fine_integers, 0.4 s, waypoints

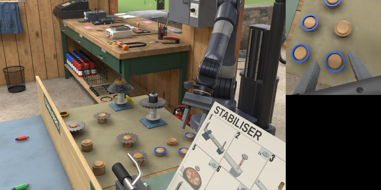R 378 220 923, 48 25 -84, 46 -89 0, 55. Base. Camera 988 1044 1457, -42 -83 -37, -89 45 -1
37778,21950,92312,-28146,-6766,-8194,5506,0,0,0

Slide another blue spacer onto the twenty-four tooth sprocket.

38403,22320,90795,-28146,-6778,-8199,5507,7,3,2
